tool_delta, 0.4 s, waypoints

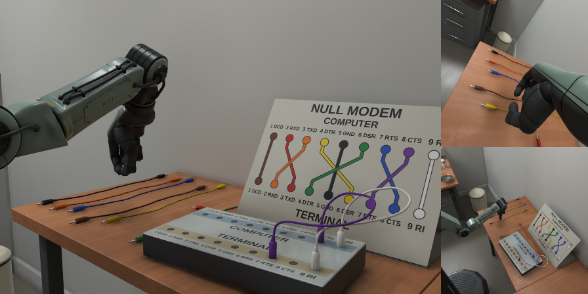R -215 228 950, 4 99 -11, -47 11 87, 8, tips 22 37 129, 24 75 131, 8 53 89, -13 49 80. Base. Camera 326, 0 17 99, 100 0 0

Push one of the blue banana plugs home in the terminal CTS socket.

R551612542491543482499t500501500i500499500m500500500r500500500 B500500500
